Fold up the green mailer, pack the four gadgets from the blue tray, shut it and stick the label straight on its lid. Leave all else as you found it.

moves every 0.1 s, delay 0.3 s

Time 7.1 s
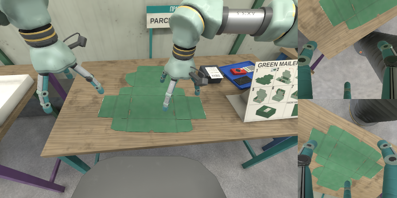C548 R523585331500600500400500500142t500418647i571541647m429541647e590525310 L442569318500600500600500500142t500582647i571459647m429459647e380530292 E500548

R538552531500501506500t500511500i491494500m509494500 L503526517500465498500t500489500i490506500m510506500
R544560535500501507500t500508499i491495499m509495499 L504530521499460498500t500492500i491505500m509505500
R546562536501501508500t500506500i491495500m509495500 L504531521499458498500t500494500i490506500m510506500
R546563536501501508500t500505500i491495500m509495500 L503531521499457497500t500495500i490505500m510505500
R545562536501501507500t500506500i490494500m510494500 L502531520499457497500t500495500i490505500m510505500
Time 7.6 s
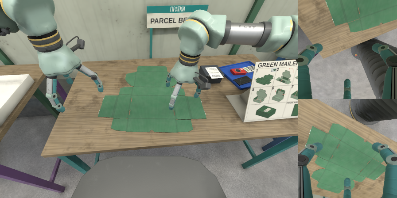C548 R530595338496600500400496500122t500431647i560534647m440534647e595531310 L442575322502600500597498524122t500569647i560466647m440466647e380534293 E500548

R545562536501500507500t500507500i490494500m510494500 L502531520498457497500t500493500i490506500m510506500
R544562535501500507500t500508500i490494500m510494500 L502532520498457497500t500492500i490506500m510506500
R543560534501500507500t500508500i490494497m510494497 L503532521498457498500t500492499i490506497m510506497
R537551530501501506500t500508500i490494493m510494493 L503532521497457498500t500492500i490506493m510506493
R530540523t500508500i490494490m510494490 L503531521497457498500t500491500i490506489m510506489
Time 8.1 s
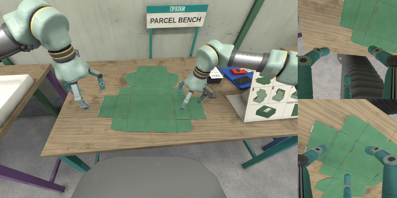C548 R546619352486599500401486501092t500441647i545526647m455526647e606549305 L443587330506600499569497572092t500559647i545474647m455474647e381544296 E500548

R519525514501501503500t500509499i489494489m511494489 L502531521497457497500t500490499i490506489m510506489e510535507
Rt500512493i496498494m504498494 L501531520497457497500t500488493i496502494m504502494e510534506
R503504502t500512490i497498496m503498496 L501531520496457497500t500488489i497502496m503502496e510534505
Rt500512488i498499498m502499498 L501531520496458497500t500488488i498501498m502501498e511530505
Rt500509496 L502531521495458497500t500491496e513531505
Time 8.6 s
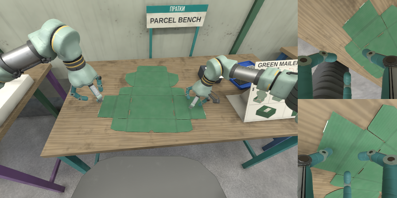C548 R558636361480598500402480502060t500453647i530517637m470517637e607561303 L444598338509600499524499597060t500546646i529483636m471483636e383556298 E500548

Rt500505500i490494495m510494495 L503531521495458498500t500495501i490506495m510506495
Rt500497502i499500500m501500500 L503531521495457498500t500503502i499500500m501500500
Rt500499497 L502532520494457498500t500501497i500500501m500500501
Rt500501497i502501501m498501501 L502532520494457497500t500496496i496502499m504502499
Rt500505497i494496497m506496497 L502531521494458497500t500498497i503499501m497499501
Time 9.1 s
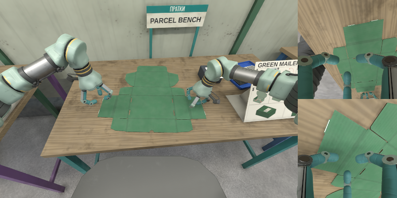C548 R559638362479598501402479502037t500470636i522513631m478513631e608563303 L445612347513599499464506593037t500530636i522487630m478487630e387568300 E500548

Rt500500499i502500501m498500501 L502531521494458497500
Rt500500499 L502531521494458498500e518522505
L502531520493458498500i502499501m498499501e519520505
L502531520493459498500e519516506
L502528519493461497500e518513506
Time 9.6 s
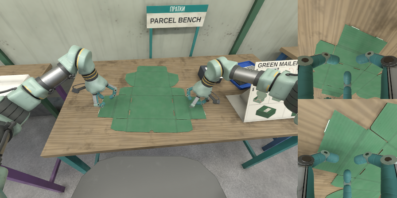C548 R559638362479598501402479502036t500471633i521512631m479512631e608563303 L446623355517599499424513563040t500529633i524486632m476486632e393579301 E500548

L501526517494465498500
L501518511495475498500
hold
hold
hold
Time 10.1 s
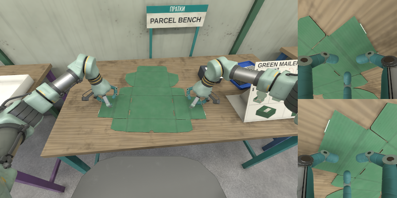C548 R559638362479598501402479502043t500470633i526514633m474514633e608563303 L447636363520598499403520510043t500530633i526485633m474485633e399585302 E500548

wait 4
R499497498 L500497499
hold
hold
L499498498
hold
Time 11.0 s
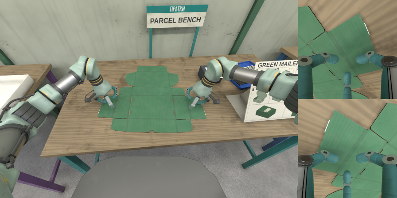C548 R559638362479598501402479502043t500470633i526514633m474514633e608563303 L447638364521598499402521502043t500530633i526485633m474485633e400586303 E500548

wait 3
R500501498 L500501499
R501503498 L501503499
R501506498 L501505499
R501506498 L501506499
R501507498 L500507499
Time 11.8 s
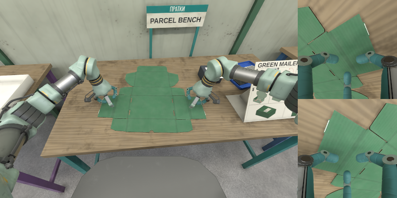C548 R559638362479598501402479502043t500470633i526514633m474514633e608562303 L447638364521598499402521502043t500530633i526485633m474485633e400586303 E500548

R500507498 L500507499
R501507498 L501507499
R500507498 L501507499
R501506499 L501507499
R500506499 L500506499
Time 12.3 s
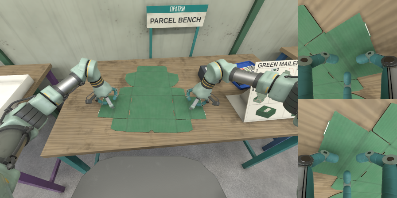C548 R559640362479598501402479502043t500470633i526514633m474514633e608564303 L447640364521598499402521502043t500530633i526485633m474485633e401588302 E500548

R500505499 L500506498
R500505498 L500505498
R500505498 L500505498
R500505498 L500505499
R499505499 L500505499
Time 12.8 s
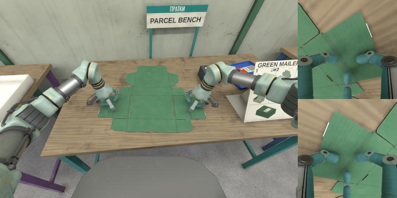C548 R559644362479598501402479502043t500470633i526514633m474514633e607566303 L447644364521598499402521502043t500530633i526485633m474485633e401589302 E500548

R500498499 L500498499
R499498499 L500498499
hold
hold
Rt500499501
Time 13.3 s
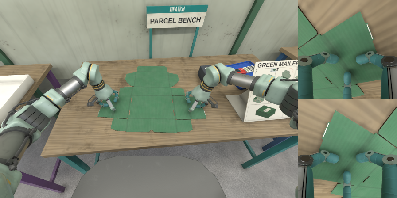C548 R560645362479598501402479502042t500471632i526514633m474514633e607567303 L447645364521598499402521502043t500529632i526485633m474485633e402590302 E500548

hold
Lt500500501
R500500499 L500500499
R500503499 L500502499501501500500
R499504494500500499500 L499503494
R497503486 L498503485501500500500t500501500
R495503477 L496503475
R494502468t500499502 L494502466
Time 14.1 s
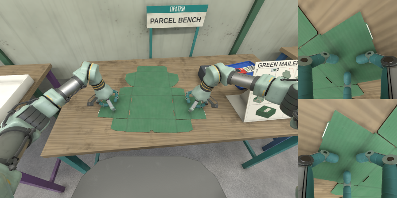C548 R559645362479598501402479502043t500471632i526514633m474514633e607567303 L447645364521598499402521502043t500529633i526485633m474485633e402590302 E500548

R494502463500499501500 L493502460
R493502461 L493502457499499499500t500503502
R494502463t500497503 L494502459
R494502466499499501500 L494502463499498499500
R496500474 L496500472t500503502
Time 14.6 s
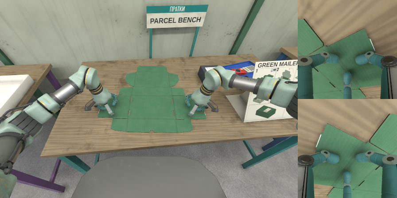C548 R558645355480598501402480502042t500472632i526514633m474514633e611566300 L446645356520598501402520502042t500528631i526485633m474485633e395592296 E500548

R497497483 L497496482
R498493491t500496503 L499493490
R499490496 L499489495t500503502
R504488498500500500500t500497501 L496488498500500500500t500500501
R510489499t500501499 L490489499500500501500t500499499
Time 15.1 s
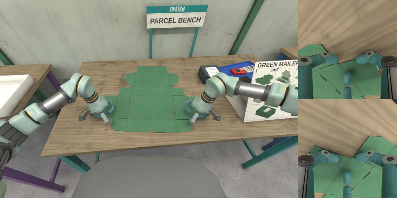C548 R556645344480598501402480500042t500471633i526514633m474514633e616566296 L444645345521598501402521501043t500529632i526485633m474485633e388594289 E500548

R517490499501500499500t500502498 L483491499t500498499
R521491499501500498500t500502498 L478492499501501502500
R525494499500500499500 L474494499501500501500
R528497499500500501500 L472496499500500499500
R524499499 L476499499
